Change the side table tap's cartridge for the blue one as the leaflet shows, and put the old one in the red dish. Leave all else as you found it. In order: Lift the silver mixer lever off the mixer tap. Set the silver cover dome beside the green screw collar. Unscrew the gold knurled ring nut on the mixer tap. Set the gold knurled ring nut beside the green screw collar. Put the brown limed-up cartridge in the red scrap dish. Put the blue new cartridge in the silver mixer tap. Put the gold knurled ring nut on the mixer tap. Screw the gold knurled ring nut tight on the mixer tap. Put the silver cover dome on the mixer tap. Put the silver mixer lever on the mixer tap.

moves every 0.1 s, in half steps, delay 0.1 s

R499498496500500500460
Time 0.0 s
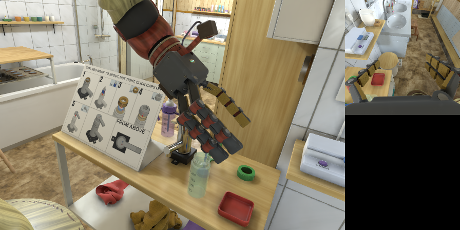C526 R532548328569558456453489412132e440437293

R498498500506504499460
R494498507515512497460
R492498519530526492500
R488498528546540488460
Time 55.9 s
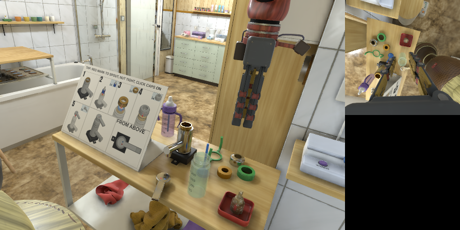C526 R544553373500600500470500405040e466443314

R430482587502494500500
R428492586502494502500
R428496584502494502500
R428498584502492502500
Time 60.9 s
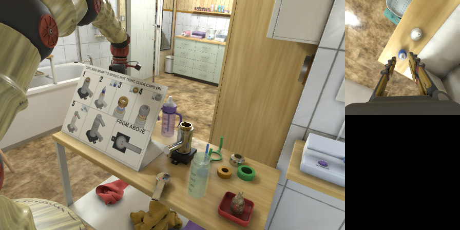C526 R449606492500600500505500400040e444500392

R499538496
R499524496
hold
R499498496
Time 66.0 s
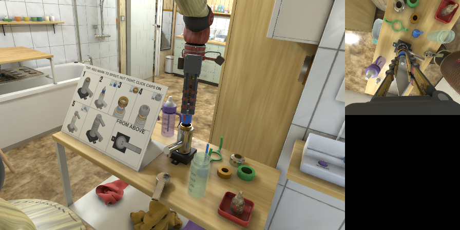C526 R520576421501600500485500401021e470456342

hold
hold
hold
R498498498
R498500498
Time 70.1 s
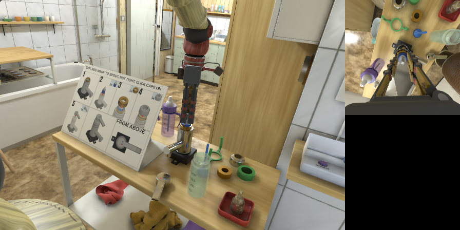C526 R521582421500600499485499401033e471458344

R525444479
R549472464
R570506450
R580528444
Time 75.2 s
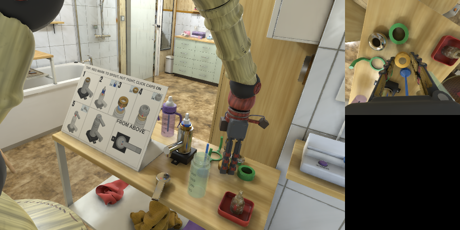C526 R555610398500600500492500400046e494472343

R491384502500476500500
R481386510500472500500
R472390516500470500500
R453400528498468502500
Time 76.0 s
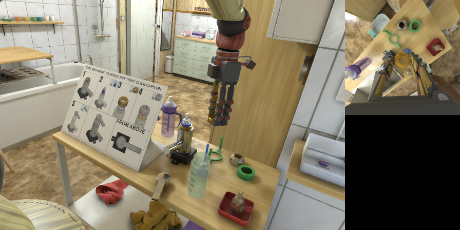C526 R537574410500600500533500406046e476456338

R407488557502476500500
R422502546502482502500
R444516531502488502500
R472534514
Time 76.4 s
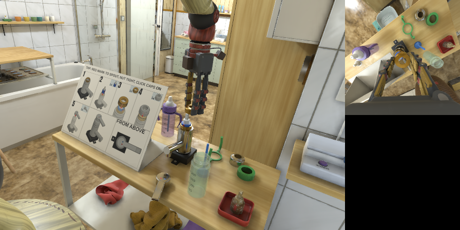C526 R521575421500600500545500411046e470456341

R491544504
R500538498
R501524496500500500500
R499508496
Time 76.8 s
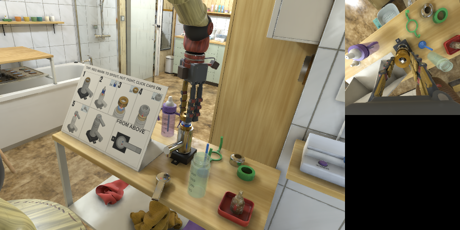C526 R521583421500600500546500411046e472459344

hold
R498496498
hold
hold
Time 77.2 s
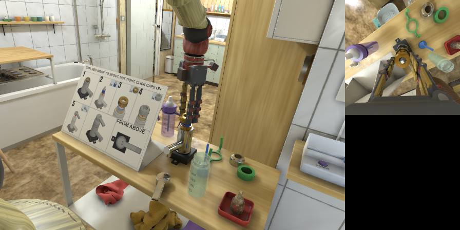C526 R520584421500600500546500411046e472459345

R500500498
R501504496
R501510496
R499512496
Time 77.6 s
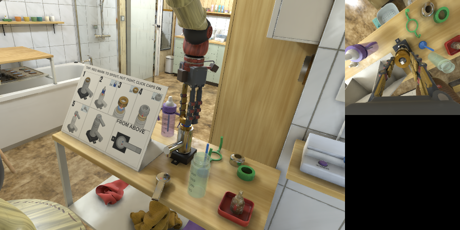C526 R521585421500600500546500411046e472459345

R498512498502494500500
R498510498502488500500
R499510496500482500500
R499512496500478498500
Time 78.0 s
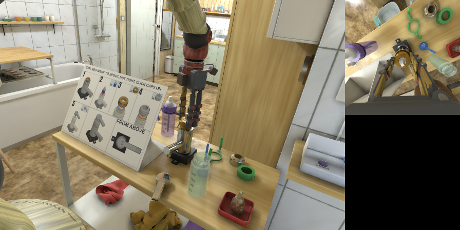C526 R520587421500600500552500415046e473460346

R501514496500476500500
R501514496500476500500
R501512496500482500500
R499510496502488500500
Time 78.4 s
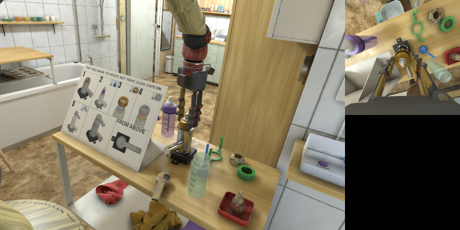C526 R521589421500600500564500423047e473461346

hold
R498502498
hold
hold
R498502498500542500500
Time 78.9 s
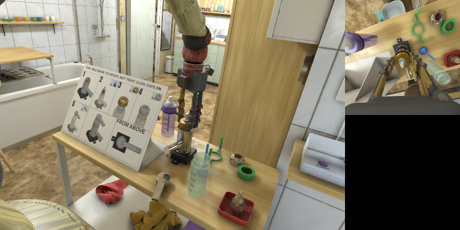C526 R521589421500600500566500425046e473461346

R498502498500588500500
R498502498502612502500
R498502498502614502500
R498502498502614500500
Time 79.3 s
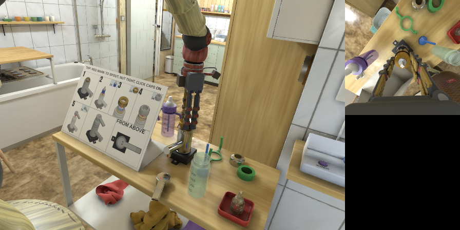C526 R521589421500600500504500400046e473461347

R498502500502614500500
R498502500502614500500
R498502500502614500500
R498502500502614500500
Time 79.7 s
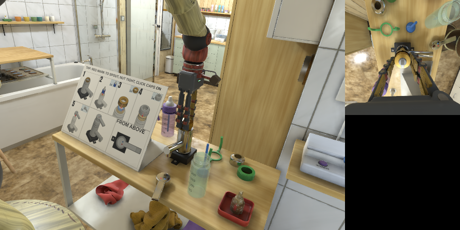C526 R521589421500600500431500428046e473461347

R500502500502614500500
R500502500502614500500
R500500502502614500500
R500500502502614500500
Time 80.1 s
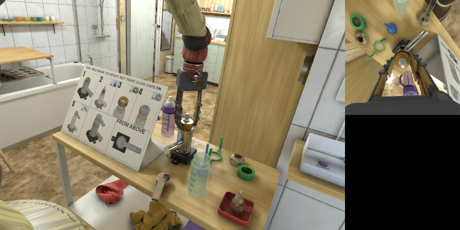C526 R520589421500600499400500499046e473461347

R500500502502614500500
R502500500502614500500
R502500500502616500500
R502500500502616500500
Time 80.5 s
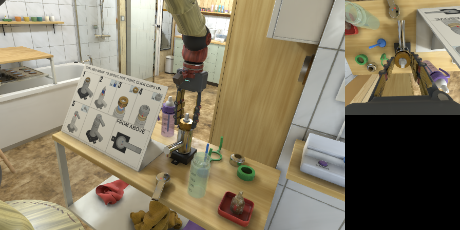C526 R520589421500600499423500564046e473461347

R502500500502614500500
R502500500502614500500
R502500498502614498500
R502500498502614498500
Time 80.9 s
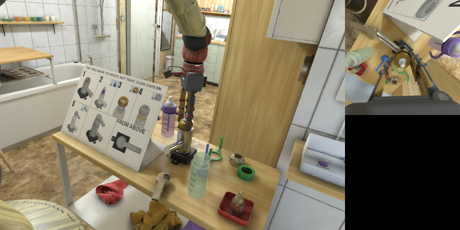C526 R520589421499600500503500600046e473461347

R502500498502614498500
R502500498502614500500
R502500498502614500500
R503500497500614500500
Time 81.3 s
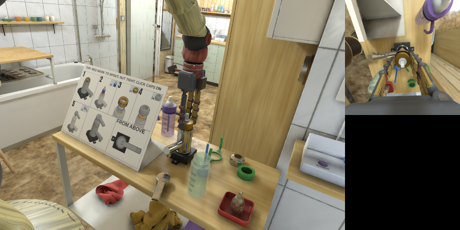C526 R520589421499600500574501567046e473461347

R503500497500614500500
R501500496500614500500
R501500496500610500512
R501500496500584500500
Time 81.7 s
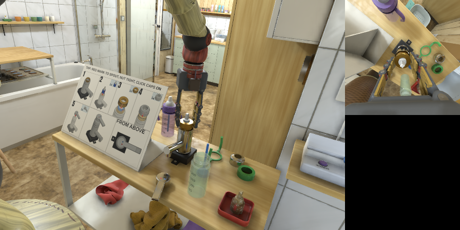C526 R520589421500600500600500495046e473461346

R501500496500552500500
R501500496500524500500
R499498496500510500500
hold
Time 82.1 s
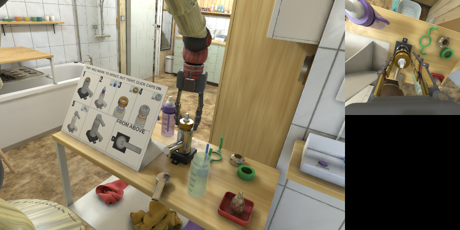C526 R521590421500600500596500471059e473461346

R497494497
hold
hold
hold
R501496496500456500500
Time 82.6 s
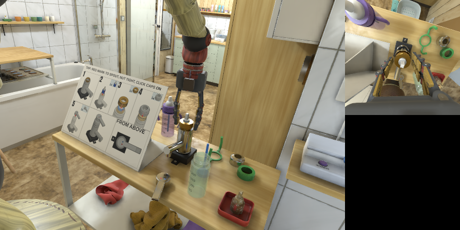C526 R520590421500600500596500471059e473461346

R499496496500412500500
R498496498500388500500
R498496498500388498500
R500496498500388498500
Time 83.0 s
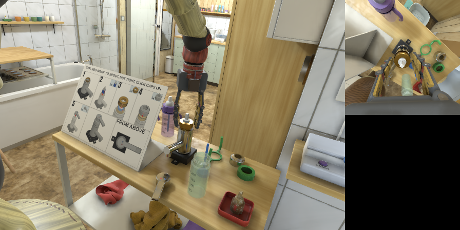C526 R520590421500600500598500520059e473461346

R499496496500388500500
R499496496500388500500
R501496496500388500500
R500496498500388500500
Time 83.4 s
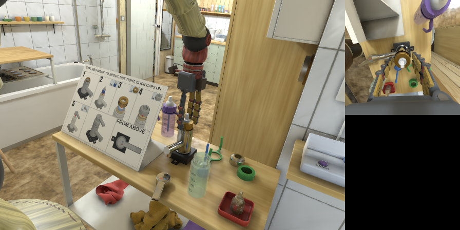C526 R520590421500600500554500584059e473461346

R498496498500390500500
R498496498500390498500
R499496496500388498500
R499496496500388500500
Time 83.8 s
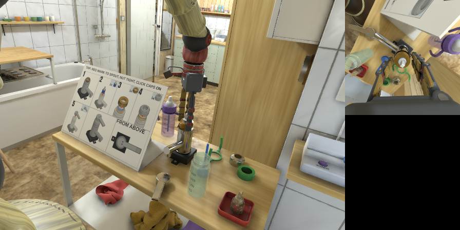C526 R521590421500600500478500598059e473461346

R501496496500388500500
R500496498500388500500
R498496498500388498500
R498496498500390498500
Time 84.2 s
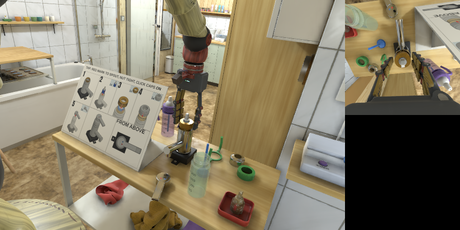C526 R521589421500600500410500544059e473461346

R498496498500390500500
R499496496500388500500
R501498496500388500500
R500496498500388498500
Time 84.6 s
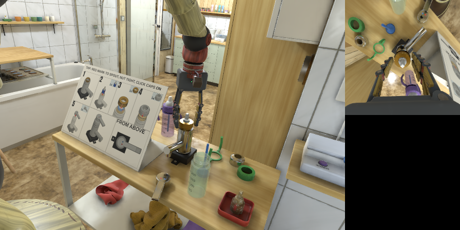C526 R520589421500600500406500466059e473461346

R498496498500388498500
R498496498500388500500
R499496496500394500478
R500496498500420500500
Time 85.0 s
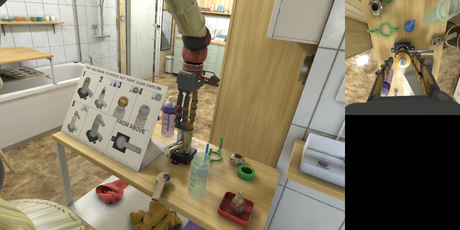C526 R520589421500600500458499409059e473461347

R498496498502450500500
R498496498502476500500
hold
hold
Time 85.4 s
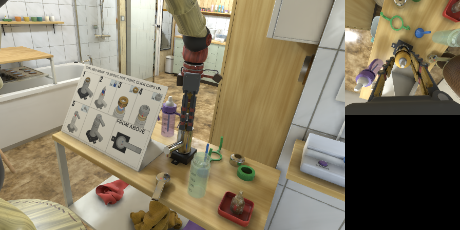C526 R520589421499600500489500401047e473461346

hold
hold
R500496498500544500500
R500496498500588500500
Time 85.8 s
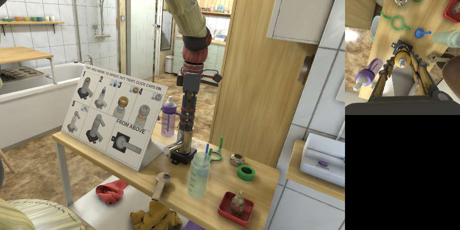C526 R520589421499600500487500401046e473461346

R500496498500612500500
R500496498500612500500
R500496498500612500500
R500496498500612500500
